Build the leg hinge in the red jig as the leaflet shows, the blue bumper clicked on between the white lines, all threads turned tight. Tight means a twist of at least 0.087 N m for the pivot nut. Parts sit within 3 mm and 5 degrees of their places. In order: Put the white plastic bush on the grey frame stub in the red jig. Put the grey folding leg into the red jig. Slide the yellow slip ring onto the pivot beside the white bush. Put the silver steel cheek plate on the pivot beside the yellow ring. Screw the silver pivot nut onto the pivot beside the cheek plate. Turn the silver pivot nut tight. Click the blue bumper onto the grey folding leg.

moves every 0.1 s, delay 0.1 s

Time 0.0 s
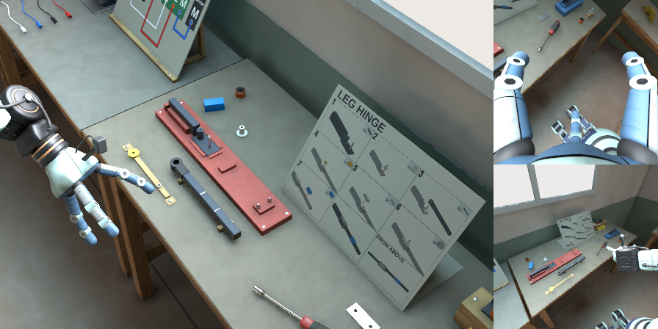C547 R444719417566563459441509420142t500418647i571541647m429541647e365646372

hold
B503500500
B512500500
B525499500
B537498500
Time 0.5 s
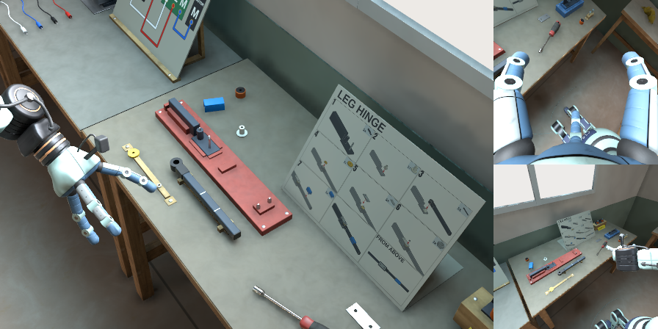C547 R448719419566563459441510420142t500418647i571541647m429541647e370646374

B548498500
B556498500
B561498500
B563497499
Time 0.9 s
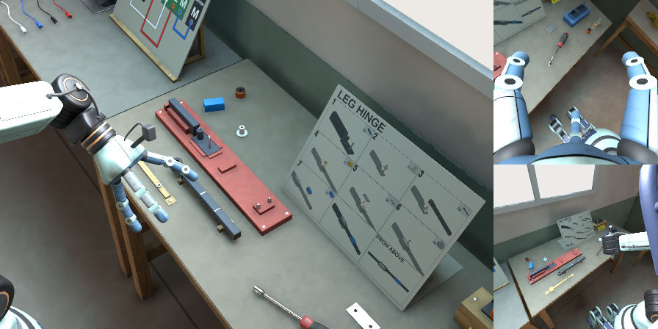C547 R471719427566563459441509420142t500418647i571541647m429541647e392646383

B563497499
B561498500
B556498500
B550498500
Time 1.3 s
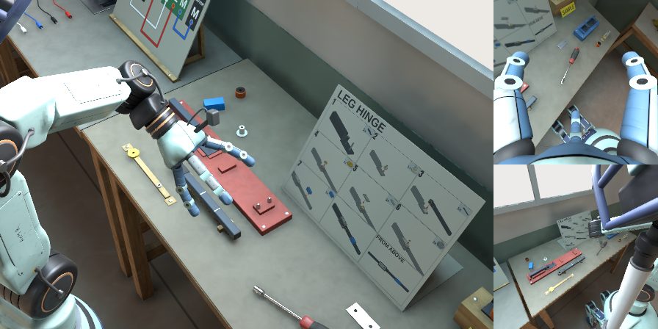C547 R496719437566563458441509420142t500418647i571541647m429541647e417646392

B541498500
B531499500
B518499500
B507500500
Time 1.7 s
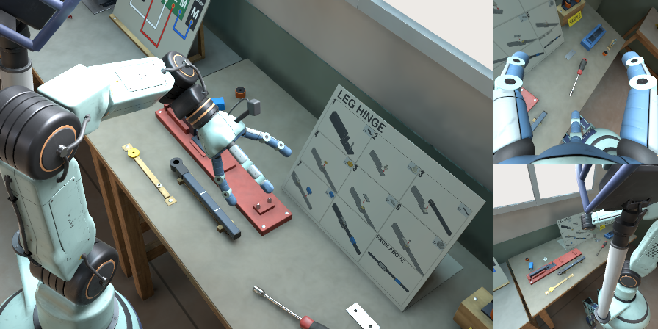C547 R510719442566563458441509420142t500418647i571541647m429541647e429646397

hold
hold
hold
hold
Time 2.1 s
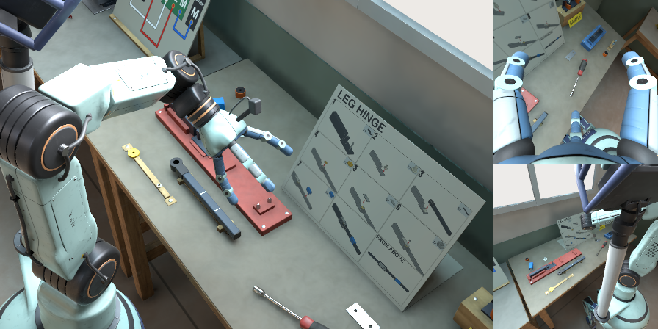C547 R509719442566563458441509420142t500418647i571541647m429541647e430646397

hold
hold
R500501505503503499500t500507500i494497500m506497500
R501503510507506499500t500512500i490494500m510494500
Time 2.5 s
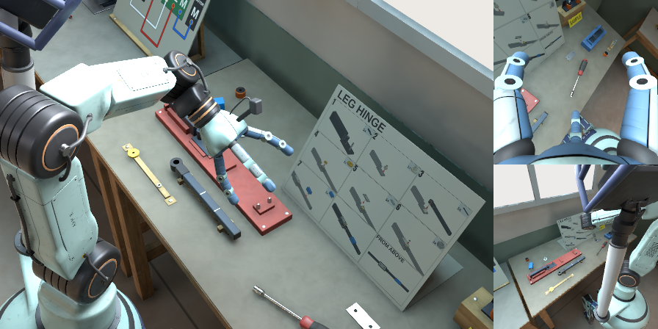C547 R510719442566563458440510420142t500418647i571541647m429541647e430646397

R502505514510508498500t500511500i490494500m510494500
R502506516512510498500t500509499i491495499m509495499
R502506518513512498500t500506500i491495500m509495500
R503507520513513497500t500505500i490495500m510495500
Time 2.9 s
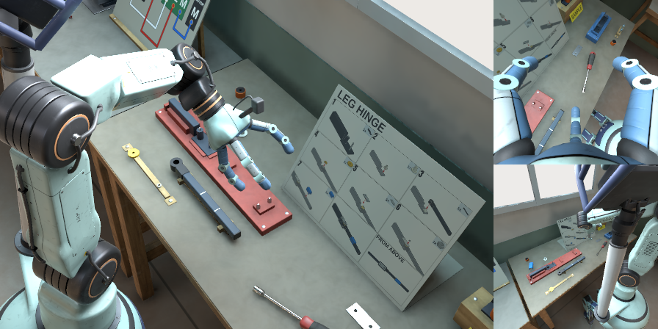C547 R510721448562568460430523432119t500432647i558534647m442534647e433645402

R502508520512512497500t500505500i490494500m510494500
R501507519512512498500t500507500i490494500m510494500
R501507519512512498500t500508500i490494500m510494500
R502508519512513498500t500508500i490494500m510494500
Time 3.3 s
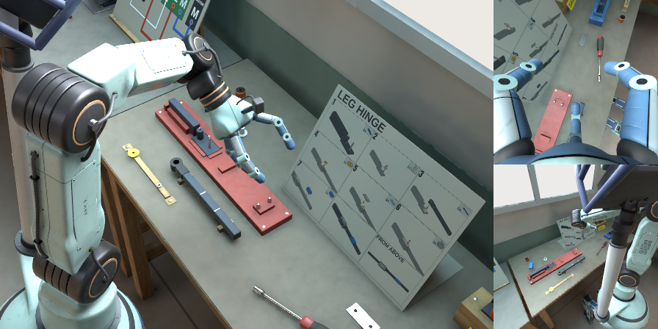C547 R511724457557573461420537453096t500439647i547527647m453527647e437646409

R501508519512513498500t500508500i490494500m510494500
R501508519512512498500t500508500i490494500m510494500
R501508519511512498500t500509500i489494500m511494500
R501508519510513498500t500510500i489494500m511494500
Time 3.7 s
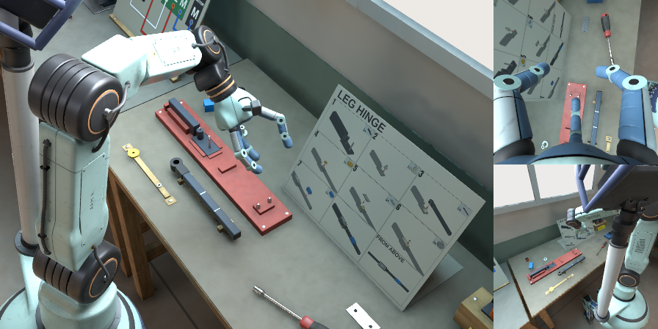C547 R511728466552578464414546477072t500449647i535520647m465520647e441647416

R501508519510513499500t500512500i489494500m511494500
R500508519511513499500t500512500i495497500m505497500
R500509519511514498500t500512500i495497500m505497500
R500510521511514498500t500512500i496498500m504498500
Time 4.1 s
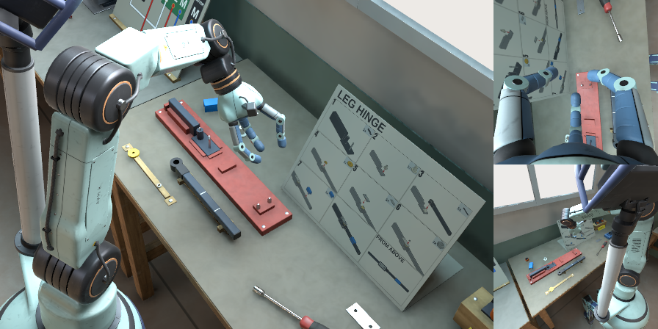C547 R511732474546582467413550502047t500463647i525515647m475515647e444648423

R500510521510514499500t500503499i494497498m506497498
R500509520510514499500t500513495i481489491m519489491
R499509519509514499500t500504499i496497498m504497498
R499509519509514499500t500514496i487492494m513492494
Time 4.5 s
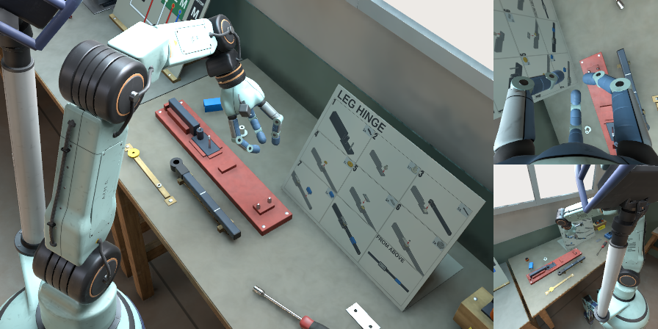C547 R511737484540587470418549532018t500476644i512507642m488507642e449651431

R499510520509515499500t500498503i510505505m490505505
R499511521510516500500t500498502i509505504m491505504
R499511521509515500500
R499510520509514499500
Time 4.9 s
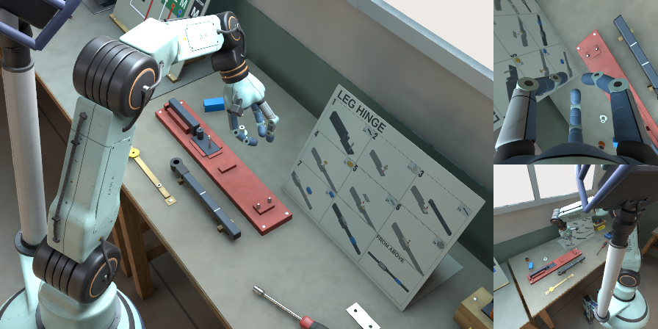C547 R510741493535590473428544553028t500476646i519511646m481511646e451653436

R498510519508514499500
R498511520508515500500
R498511521508516500500
R498511521509516500500
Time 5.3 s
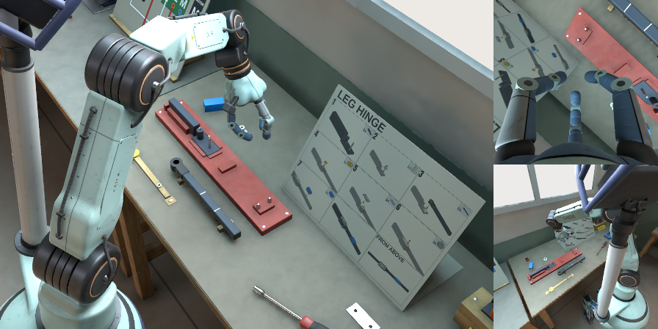C547 R509746501530593477443537573033t500475646i521512647m478512647e454657442

R497511520508516501500
R497511520507516501500
R497511520507515501500
R497511519507515501500
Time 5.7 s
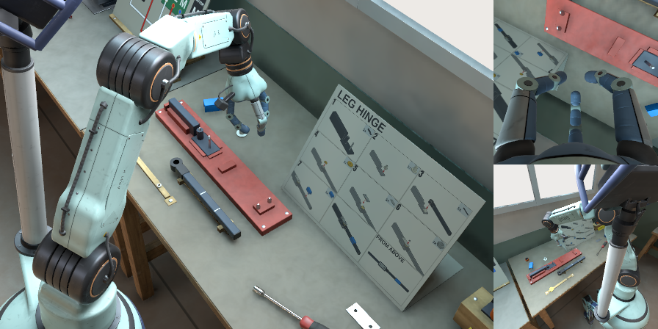C547 R508751511523595481462527589033t500475646i522512647m478512647e456661449

R497511518507515501500
R497512519506515501500
R497512521506517501500
R497512521506517501500
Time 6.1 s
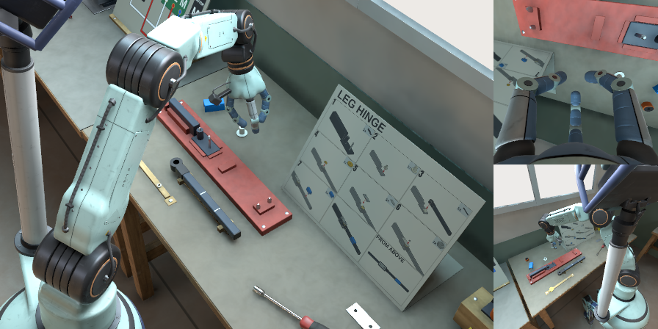C547 R506756519518597485484518597033t500475646i522512647m478512647e459665454

R496513520506517501500
R496513519506516502500
R496511518506516502500
R496511518505516502500
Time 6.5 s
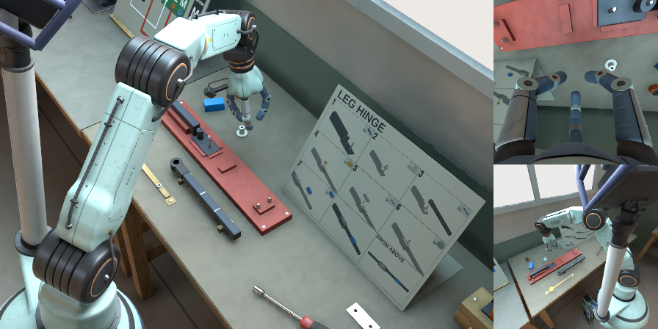C547 R505761528512599490510509599033t500475646i522512647m478512647e461670460

R496512518505516502500
R496512518505516502500
R495513519505517503500
R495513520505517503500
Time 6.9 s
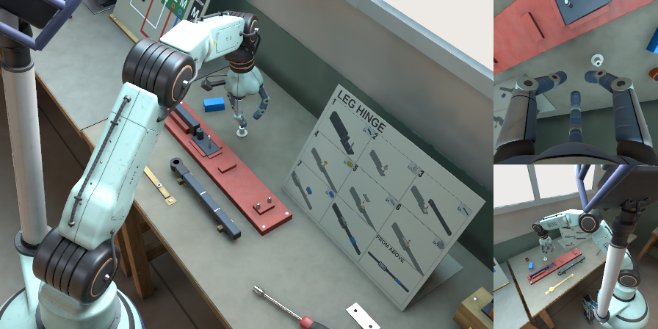C547 R503766536507600494534503594033t500475646i522512647m478512647e462675465

R495513519504517503500
R495512517503516503500
R497509512503512502500
R498505508502507501500
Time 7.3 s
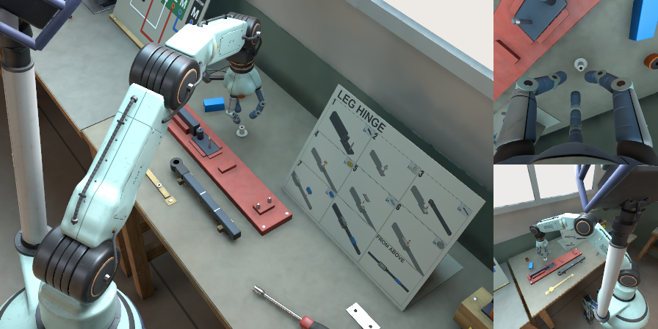C547 R500772545501600499557500582033t500475646i522512647m478512647e464682471

R499502503501503501500
R499501501
hold
hold
hold
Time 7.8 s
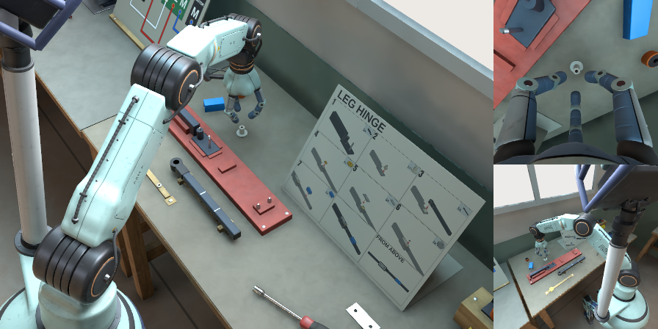C547 R500773546500600500560500580033t500475646i522512647m478512647e464682472

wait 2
R501512501
R502524502500501500500
R502525502
R500521500
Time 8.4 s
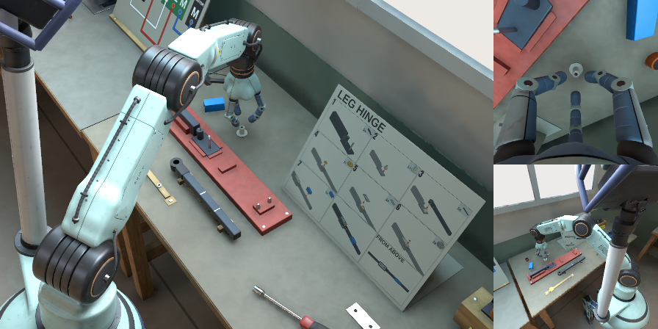C547 R500778546500600500560500580033t500475646i522512647m478512647e465685473

R500518500
R500516500
R500510500
hold
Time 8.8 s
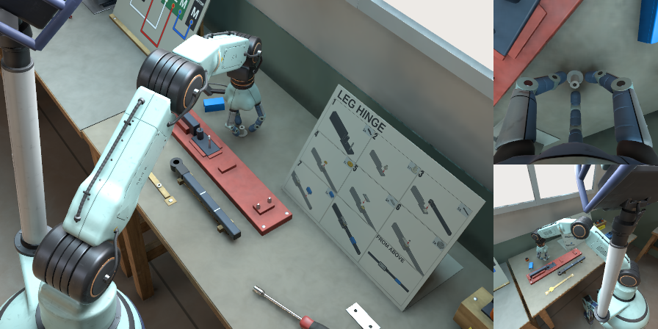C547 R500786546500600500560500580033t500475646i522512647m478512647e466688475

hold
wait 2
Rt500504500i496498500m504498500
hold
Rt500504500i496498500m504498500
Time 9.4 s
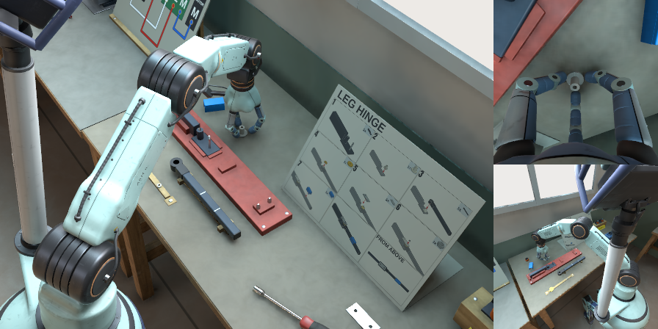C547 R500787546500600500560500580032t500476646i521512647m479512647e466688475

Rt500504500i496498500m504498500
Rt500504500i496498500m504498500
Rt500504500i496497500m504498500
Rt500504500i496497500m504497500
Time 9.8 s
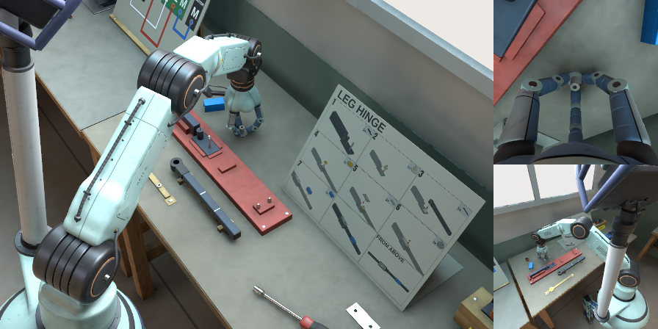C547 R500787546500600500560500580021t500481646i516510647m484509647e466688475

Rt500504500i496497500m504497500
Rt500504500i495498500m505497500
Rt500504500i495498500m505498500
Rt500501499i497499498m503499498
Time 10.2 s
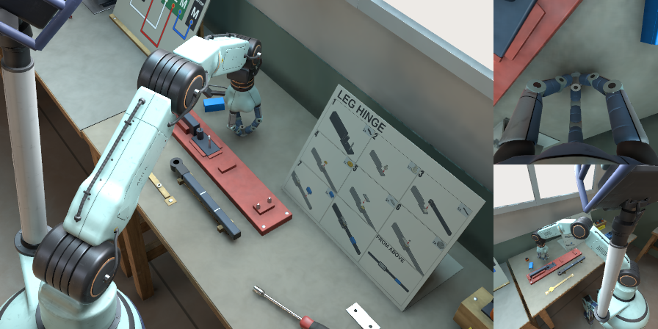C547 R500787546500600500560500580012t500486647i512507647m488507647e466688475

Rt500503498i495497497m505497497
hold
Rm504498498
Ri496498498
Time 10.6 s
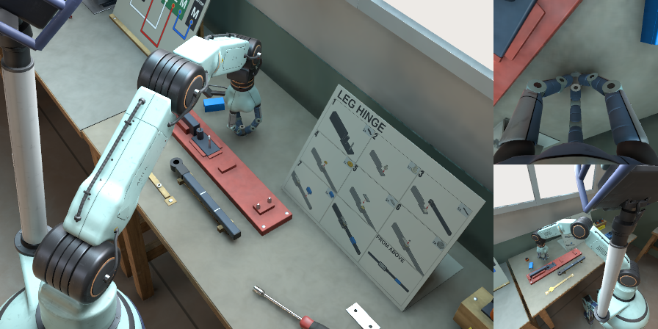C547 R500787546500600500560500580011t500486646i512506647m488506647e466688475

hold
Rt500502499
R500494500500499500500
R500484500500498500500
R500480500500494500500
R500484500500487500500
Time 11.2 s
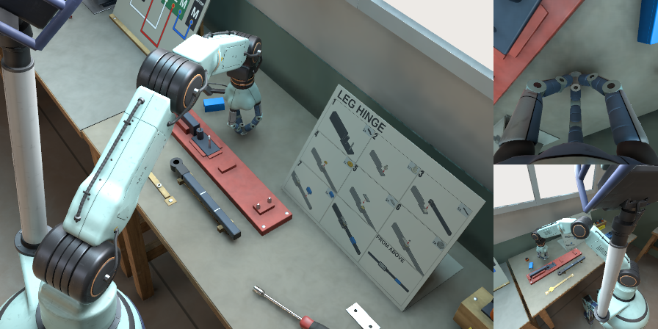C547 R500784546500600500559500581011t500486646i512506647m488506647e465687474

R500489500500482500500
R500490500500482500500
R500489500500482500500
R500489500500481500500
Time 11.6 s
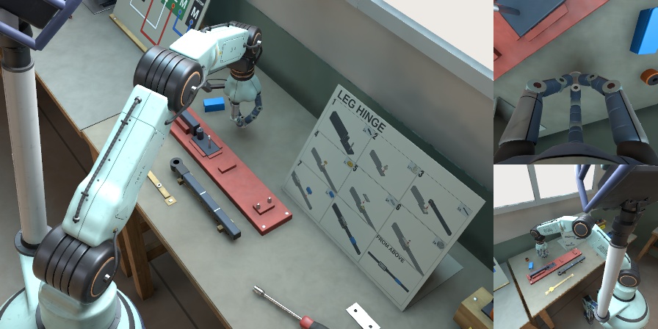C547 R500777546500600500536500593011t500486646i512506647m488506647e465684473

R500489500500481500500
R500489500500481500500
R500489500500481500500
R500489500500481501500
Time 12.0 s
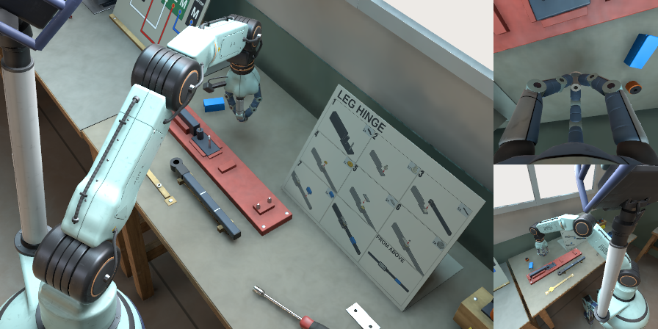C547 R500772546500600500507500600011t500486646i512506647m488506647e464682471

R499490499499482501500
R498491498500482500500
R498492498500481500500
R497493498500481500500
